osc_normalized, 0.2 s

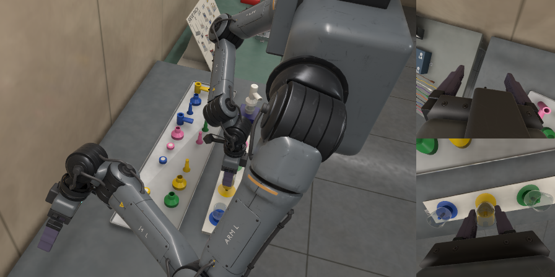R 158 -119 82, 0 0 -100, 0 -100 0, 41. L 502 298 221, 33 35 -88, 16 -94 -31, 94. Base. Camera 100 701 1010, 12 -72 -68, -96 -25 9

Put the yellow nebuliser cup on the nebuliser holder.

[0.001, -0.005, -0.006, 0.000, 0.000, 0.000, 0.34, 0.000, 0.000, 0.000, 0.000, 0.000, 0.000, -1.00, 0.000, 0.000, 0.000]
